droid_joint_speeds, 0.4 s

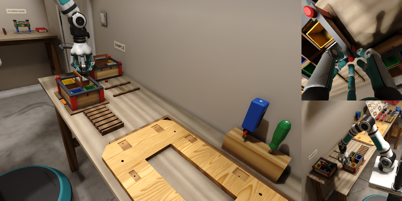R joints 10 30 119 0 31 0, 509 -80 113, 0 0 -100, 98 -18 0, 29, tips 0 -23 146, 22 -7 146, 13 18 146, -14 18 147, -22 -7 146. Torso joints 798. Base. Camera 19 -942 484, 68 53 -51, 64 -77 7

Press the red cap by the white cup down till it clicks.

[0.00, -0.03, 0.00, 0.00, 0.03, 0.00, 0.81, 0.000, 0.000, 0.000, 0.000, 0.000, 0.000, 0.000, 0.000, 0.000, 0.000, 0.000, 0.000, 0.000, 0.000, 0.000, 0.000, 0.000, 0.000, 0.000]
